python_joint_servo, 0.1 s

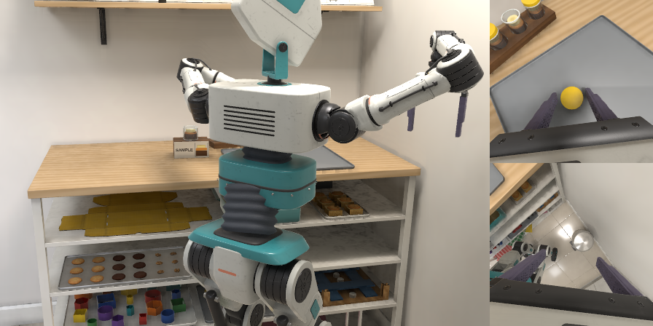R joints 2 119 19 108 125 -98 25, 340 -399 234, 0 0 -100, 0 -100 0, 128. L joints 113 49 -121 122 -115 71 95, 500 240 38, 48 14 -87, 28 -96 0, 71. Torso joints 316. Base. Camera -1274 -777 560, 81 53 -27, 55 -84 1
right.servo_j([0.027, 2.084, 0.328, 1.879, 2.173, -1.714, 0.433])
right.gripper.move(0.128)
left.servo_j([1.978, 0.850, -2.108, 2.135, -2.005, 1.240, 1.660])
left.gripper.move(0.071)
torso.move(0.316)
base.move(0.000, 0.000, 0.000)

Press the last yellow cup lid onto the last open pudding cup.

right.servo_j([0.028, 2.082, 0.326, 1.881, 2.171, -1.713, 0.434])
left.servo_j([1.973, 0.841, -2.135, 2.133, -2.026, 1.219, 1.680])
torso.move(0.317)
